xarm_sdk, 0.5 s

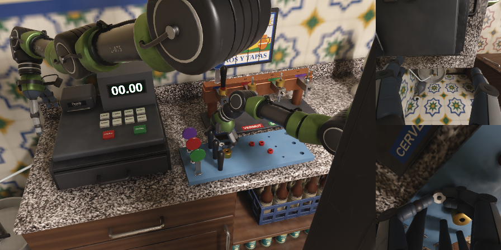R 546 45 922, 0 0 -100, -64 -77 0, 14, tips 0 -16 128, 12 15 130, -12 15 130. L 580 627 1149, 0 0 -100, -99 12 0, 126, tips 0 75 145, 12 -74 147, -12 -74 147. Base. Camera -289 327 1687, 79 -15 -60, -21 -98 -4
right.set_servo_cartesian([545.5, 44.5, 921.8, -179.9, 0.0, -39.9])
right.set_gripper_position(95)
right.move_thumb(0.0, -16.2, 128.5)
right.move_index(11.5, 14.9, 130.3)
right.move_middle(-11.5, 14.9, 130.5)
left.set_servo_cartesian([580.0, 627.4, 1149.2, 179.9, -0.1, -96.9])
left.set_gripper_position(850)
left.move_thumb(0.0, 75.2, 145.4)
left.move_index(11.5, -74.1, 146.5)
left.move_middle(-11.5, -74.1, 146.5)
base.move(0.0, 0.0, 0.0)

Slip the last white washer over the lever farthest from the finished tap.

right.set_servo_cartesian([552.2, 9.9, 959.6, -179.9, 0.0, -39.9])
right.set_gripper_position(72)
right.move_thumb(0.0, -14.6, 127.9)
right.move_index(11.5, 14.1, 129.8)
right.move_middle(-11.5, 13.3, 129.6)
left.set_servo_cartesian([580.1, 627.4, 1149.3, 179.9, 0.0, -96.9])
